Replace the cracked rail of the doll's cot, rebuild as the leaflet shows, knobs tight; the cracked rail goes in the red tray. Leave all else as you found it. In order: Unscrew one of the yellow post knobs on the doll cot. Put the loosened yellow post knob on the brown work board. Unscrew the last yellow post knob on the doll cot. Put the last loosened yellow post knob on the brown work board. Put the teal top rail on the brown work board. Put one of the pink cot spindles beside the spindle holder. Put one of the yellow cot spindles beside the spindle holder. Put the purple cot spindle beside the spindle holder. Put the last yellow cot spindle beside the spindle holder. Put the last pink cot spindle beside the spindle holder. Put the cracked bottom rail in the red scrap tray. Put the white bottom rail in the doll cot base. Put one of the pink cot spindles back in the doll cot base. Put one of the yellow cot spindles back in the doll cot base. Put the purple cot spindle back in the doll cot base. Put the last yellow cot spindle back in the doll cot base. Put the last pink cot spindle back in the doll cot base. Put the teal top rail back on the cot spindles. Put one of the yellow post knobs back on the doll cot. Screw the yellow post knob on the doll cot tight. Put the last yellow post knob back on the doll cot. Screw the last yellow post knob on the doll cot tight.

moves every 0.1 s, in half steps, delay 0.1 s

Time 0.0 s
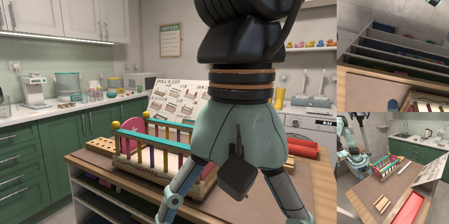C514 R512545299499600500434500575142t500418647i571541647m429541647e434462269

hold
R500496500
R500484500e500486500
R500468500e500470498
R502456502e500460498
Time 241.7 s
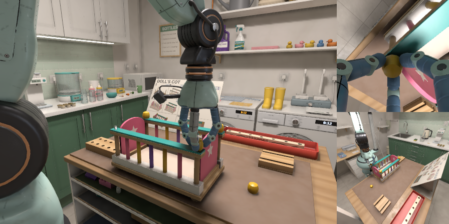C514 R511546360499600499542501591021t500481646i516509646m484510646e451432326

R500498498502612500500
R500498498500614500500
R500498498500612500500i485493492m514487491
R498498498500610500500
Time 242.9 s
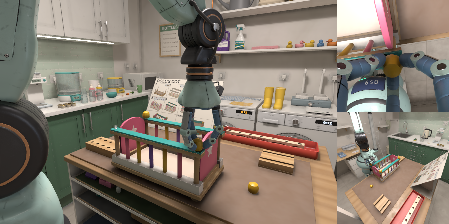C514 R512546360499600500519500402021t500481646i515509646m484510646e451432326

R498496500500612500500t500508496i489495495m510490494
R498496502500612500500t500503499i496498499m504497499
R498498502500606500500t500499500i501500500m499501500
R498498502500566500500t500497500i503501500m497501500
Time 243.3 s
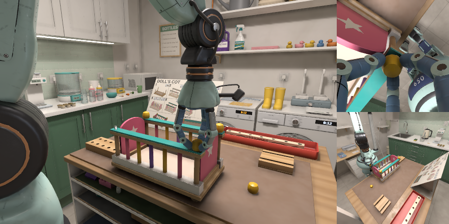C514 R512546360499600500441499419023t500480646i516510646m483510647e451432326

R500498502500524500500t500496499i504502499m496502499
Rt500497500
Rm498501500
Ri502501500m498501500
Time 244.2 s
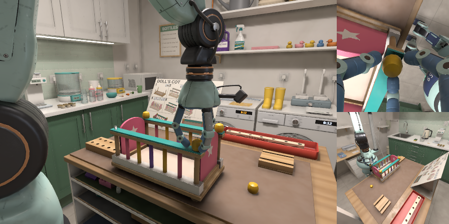C514 R512546360499600500436499423034t500475646i522513646m478513646e451432326

R500500500500390498500
R500500500500390498500
R500500500500388500500
R500500500500388500500
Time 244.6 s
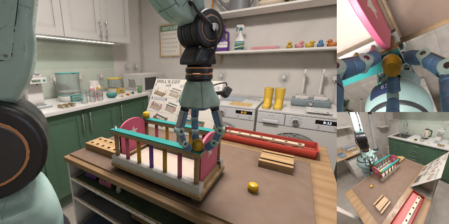C514 R512546360500600500512500401036t500474646i522513646m478513647e451432325

R500500500500390500500
R500498500500388500500
R500500500500388500500
R500500500500388500500
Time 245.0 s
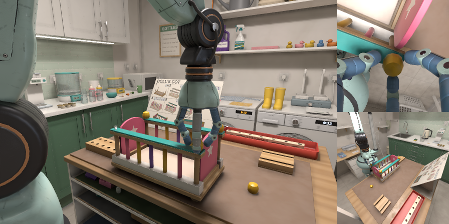C514 R511546360500600500582500443036t500474646i522513646m478513647e451432325

R500500500498390500500
R500500500498390500500
R500500500500388500500
R500500500500388500500
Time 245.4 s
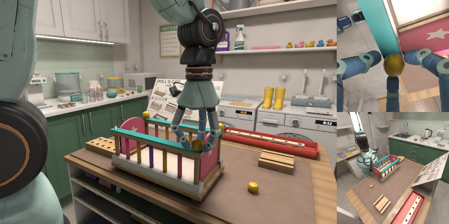C514 R511546360500600500597500522036t500474646i522513646m478513647e451432326

R500500500500388500500
R500500500500390500500
R500500500500388500500
R500500500498388500500
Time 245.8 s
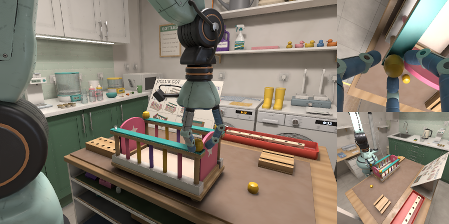C514 R511546360500600500548500587036t500474646i522513646m478513647e451432325

R500500500498386500500t500504501i496498501m505497500
R500500500500388500500
R500500500500390500500t500505500i496498500m505497500
R500500500500388500500t500506500i495497500m505497500
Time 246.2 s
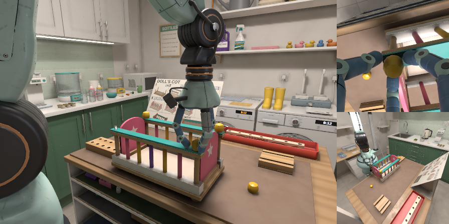C514 R511546360499600500468500595030t500477647i520511647m481511647e451432326

R500500500500404500500t500506499i495497499m501500499
R500500500500482500500t500505500i495497500
R500500500500564500500t500503499i495497498m508497497
R500500500500604500500t500508496i490494494m514492494
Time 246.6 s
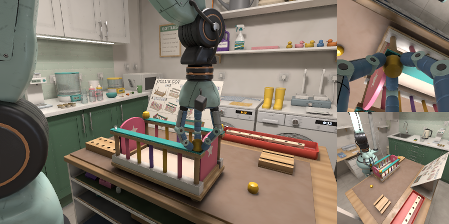C514 R512546360499600500423500564024t500482647i517510647m481511647e451432326

R500500500500612500500t500513493i483491490m519488490
R498500500500612500500t500513493i482491490m518488490
R498498500500614500500
R500498500500610500500i482492490
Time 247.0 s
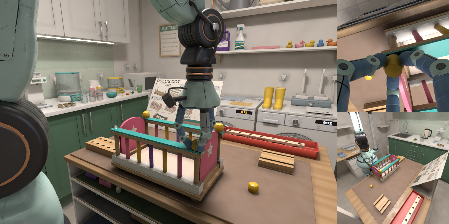C514 R512546360500600500493500600021t500483646i517509647m483510647e451432326

R500498500500612500500
R500498500500612500500i481492490
R500498500500612500500
R500498500502614500500
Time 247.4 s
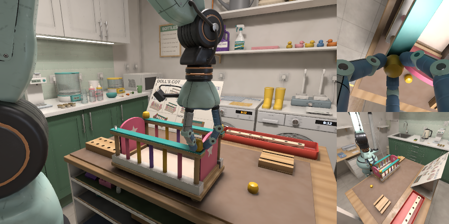C514 R511546360500600499569501573021t500483646i517509647m483509647e451432326

R500498498502612500500
R500498498500610500500i481493490m516489491
R502498498500604500500
R502498498500568500500
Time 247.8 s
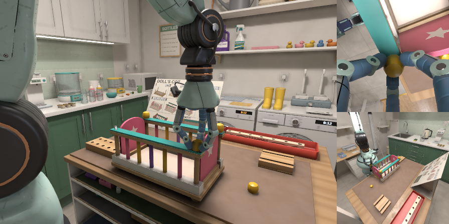C514 R511546360500600500600500498021t500482646i517508647m484509647e451432326

R500498498
hold
R500498498500500500500
hold
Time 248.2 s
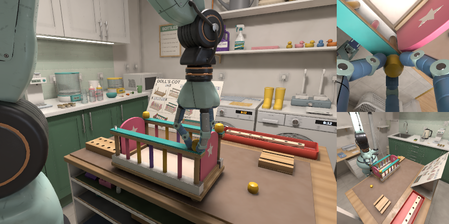C514 R511546360500600500595500468021t500482646i517508647m483508647e451432326

hold
R500498498500518500500
R500498498500538500500
R500498498500544500500i480494490m515489492
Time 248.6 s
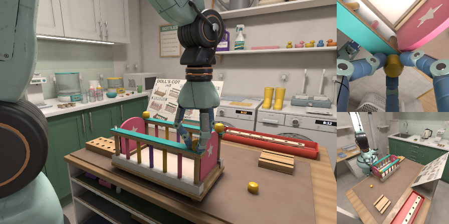C514 R511546360500600500593500462021t500482646i517508647m483508647e451432326

R500498498500546500500
R500498498500546500500
R500498498500546500500
R500498496500546500500
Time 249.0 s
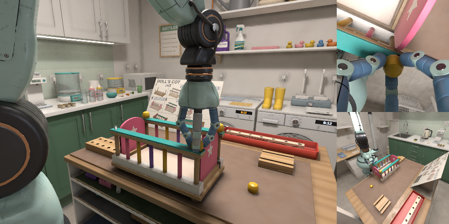C514 R512546360499600500575500433021t500482646i516509647m483507647e451432326

R500498496500546500500
R500498498500546500500
R500498498500546500500
R498498498500546500500t500514493i482493490m517492491
